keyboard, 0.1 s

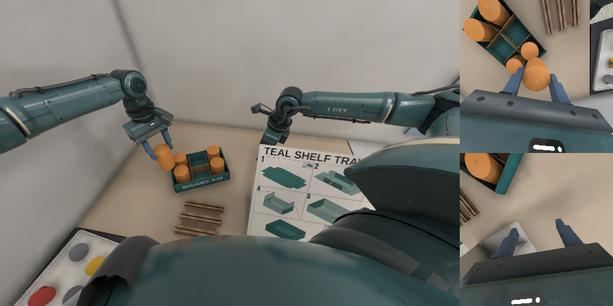R 123 436 419, -17 98 8, 45 1 89, 76. L -216 383 368, 9 99 -7, -63 0 -78, 51. Base. Head -28 47. Camera 1417, 0 73 68, 100 0 0

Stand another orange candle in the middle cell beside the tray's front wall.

R> d25 f2 s1 j1 L> d24 f5 w4 q3 x8
